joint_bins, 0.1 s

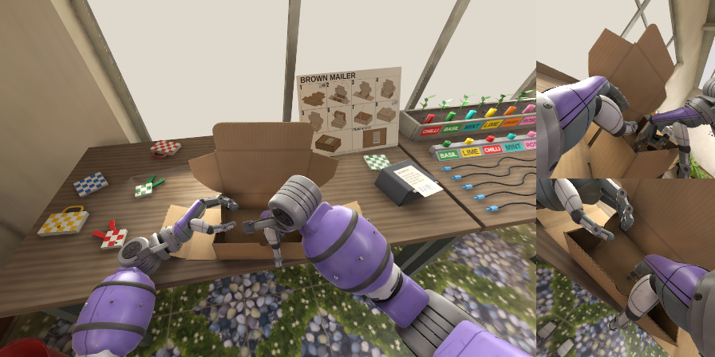R joints 51 16 -45 111 23 -101 38, 414 -13 37, -32 -3 -95, 92 25 -31, 61, tips 15 -5 124, 15 98 125, 6 43 74, -10 40 66. L joints 25 13 3 86 111 -59 -29, 474 87 86, 2 -99 -15, -93 4 -37, 32, tips 20 -26 124, 21 -73 125, 4 -73 125, -13 -73 121. Torso joints 444. Base. Head -1 45. Camera 162 -1 530, 71 -1 -71, -1 -100 0

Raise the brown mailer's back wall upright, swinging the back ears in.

126 132 133 144 128 128 131 169 128 128 128 128 128 128 128 128 128 128 128 128 128 129 127 128 130 129 125 124 127 129 128 128 128 128 128 128 128 128 128 128 128 128 128 128 128 128
